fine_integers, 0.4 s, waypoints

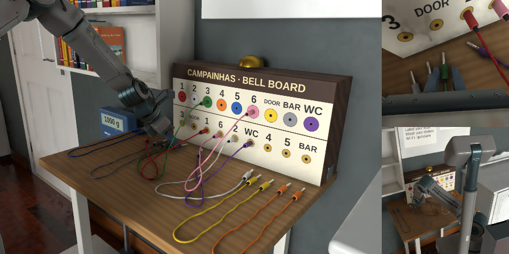R 691 225 23, 59 -8 -81, -14 -99 0, 24. Camera 160 -542 394, 58 75 -32, 79 -61 1
69142,22469,2303,29380,-2059,9608,2415

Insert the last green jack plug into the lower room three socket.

69244,22406,1520,29388,-2039,9624,2415
